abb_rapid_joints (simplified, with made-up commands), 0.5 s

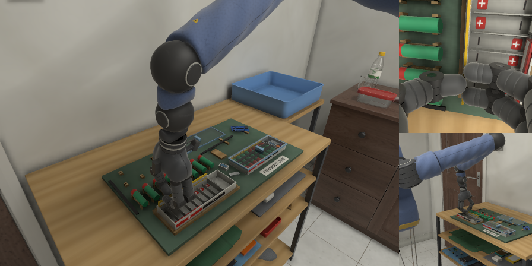R joints 109 14 -119 114 -64 -3 9, 681 27 52, 17 -2 -98, -98 4 -17, 0, tips 0 -11 159, 15 7 160, -15 7 160. Torso joints 638. Base. Camera 288 308 520, 61 -61 -50, -70 -71 1
MoveAbsJ [108.8,14.5,-118.5,114.1,-63.5,-2.6,9.3], v10, fine, tool0;
g_MoveTo 0.0;
Set_thumb [0.0,-10.8,158.8];
Set_index [15.2,7.3,160.1];
Set_middle [-15.2,7.3,160.2];
Set_torso [638.2];
Set_base [0.0,0.0,0.0];

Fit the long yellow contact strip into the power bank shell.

MoveAbsJ [107.5,15.3,-118.2,111.4,-63.0,1.8,6.1], v30, fine, tool0;
Set_thumb [0.0,-2.7,152.8];
Set_index [15.2,0.3,156.2];
Set_middle [-15.2,0.4,156.1];
Set_base [0.0,0.1,0.0];
